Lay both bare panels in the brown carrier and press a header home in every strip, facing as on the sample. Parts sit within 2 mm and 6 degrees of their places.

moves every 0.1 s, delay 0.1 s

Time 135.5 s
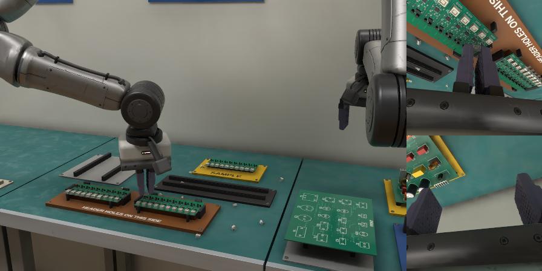C517 R595566467507599510417500555094e573535384 L474589440496599514403500474007e401511435

L458504510492534501500e474476551
L469505507494525501500
L483507503496515501500
L491508502498507501500
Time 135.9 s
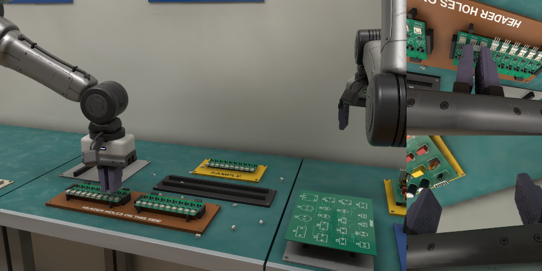C517 R595566467507599510417500555094e572535384 L455591445501600501404500528007e389500458

L497507501499503500500
L499505500500501500500
hold
hold
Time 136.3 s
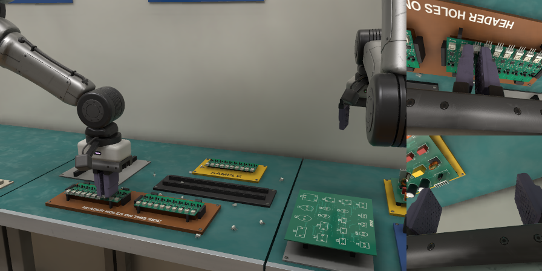C517 R595566467507599510417500555094e573535384 L454594445500600500405500532007e389500460

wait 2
L501501500
hold
L500500500500500500505
hold
L500500500
hold
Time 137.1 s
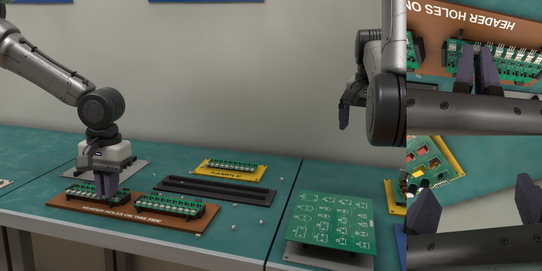C517 R595566467507599510417500555094e572535384 L454594445500600500405500532007e389501460

hold
hold
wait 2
L500498500
L499497500
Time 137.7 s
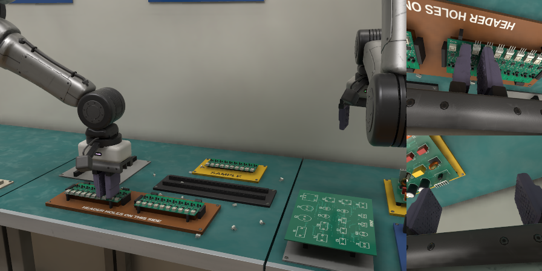C517 R595566467507599510417500555094e572535384 L454594445500600500405500532012e389501460

L496498501500501500500
L493500501
L495502501500501500500
L498503500
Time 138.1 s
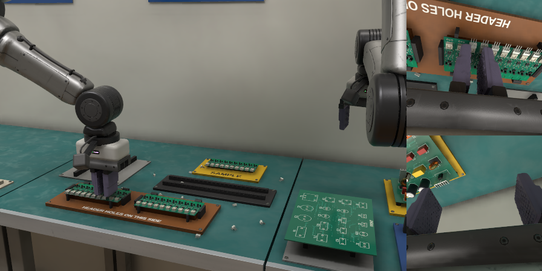C517 R595566467507599510417500555094e573535384 L453593445500600500406500533012e388499461

L500506500
L500508500
L500508500
hold
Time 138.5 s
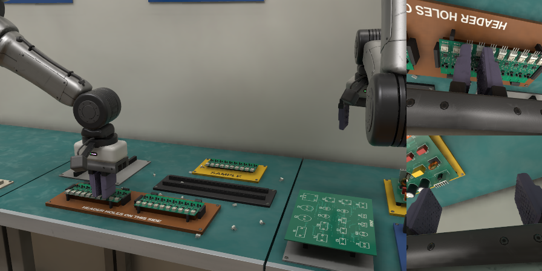C517 R595566467507599510417500555094e573535384 L452594445500600500406500533012e388499461

L500508500500500500500
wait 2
L502501499501499500500
L504494498501498500503
L513491496502493499503
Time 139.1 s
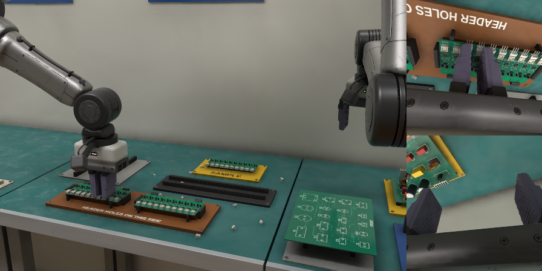C517 R595566467507599510417500555094e572535384 L452594445500600500406500533012e388500460

L521491493504487499500
L536494487508478499500
L548497481510471499500e529527446
L555498479511467500500e541529437
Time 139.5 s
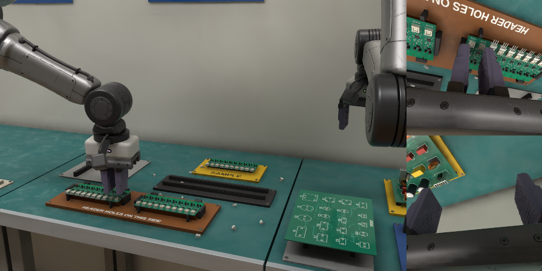C517 R595566467507599511417500555094e572535384 L461591442500600507401499514015e392504450

L556498480512466501500e551527432
L555498480512466503500e561522433
L555498479511466504500e569518438
L556498480510466505500e576513445
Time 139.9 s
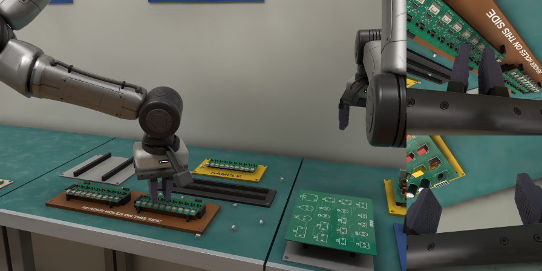C517 R595566467507599510417500555094e572535384 L485590434491597522407500464015e413515423

L555500481509467506500e579509455
L548504483507471507500e573506469
L539510486505477506500e562505481
L524513492503486503500e540505493
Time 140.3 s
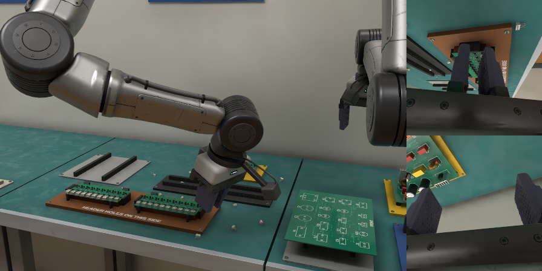C517 R595565467508599510417501555094e572535384 L508591425470592525434500424015e446519403

L510513496502493501500
L502510499
L500507500
hold
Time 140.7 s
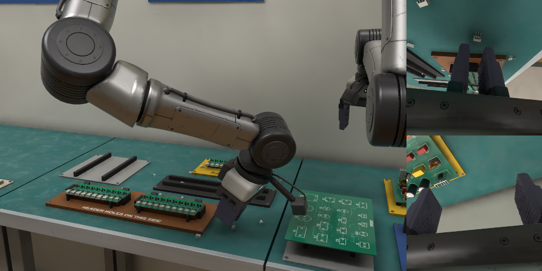C517 R595566467507599510417500555094e572535384 L515596423463590524446501416015e457521402

hold
hold
L500502500499500500500
L500504500
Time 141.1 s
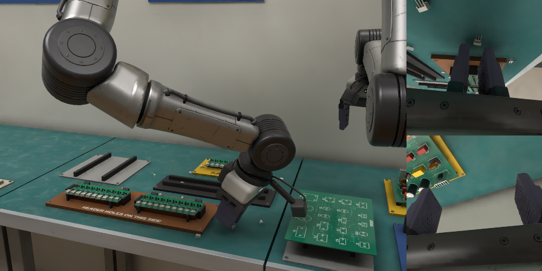C517 R595566467507599510417500555094e572535384 L515597423464590524446500416015e457521402

L501503500
L501502499
hold
L500501500
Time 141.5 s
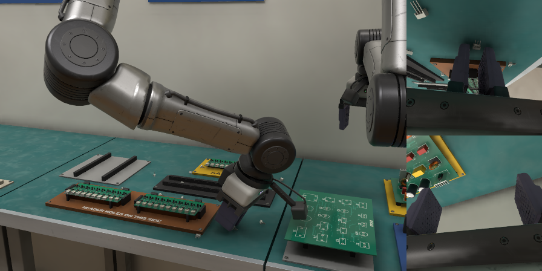C517 R595566467507599510417500555094e572535384 L515598423464590523446500416015e458522402

L500500501500500500497
hold
L500500500
hold
L500500500500500500497
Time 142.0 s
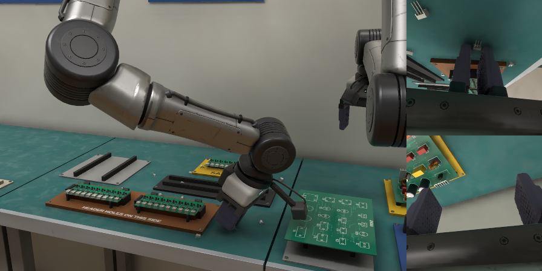C517 R595566467507599510417500555094e572535384 L515598423464590523446500416012e458522402

hold
L500500500500500500497
hold
hold
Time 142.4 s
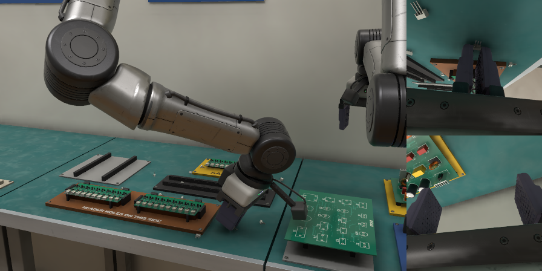C517 R595566467507599510417500555094e572535384 L515598423464590523446500416008e458522402

hold
L500497500
L499493500500501500500
L497487501499503500500
L491483503499506499500
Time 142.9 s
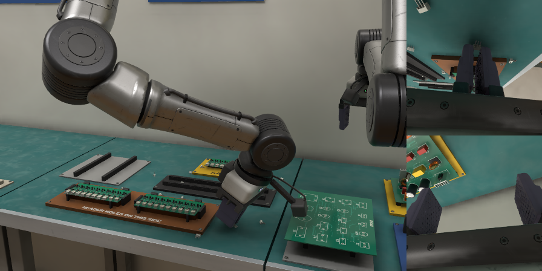C517 R595566467507599510417500555094e573535384 L515596423464590523445500417007e457521402

L476483509497515496500
L460486515494526494500e434496520
L448492519492533493500e420495537
L444498522490537493500e417491550
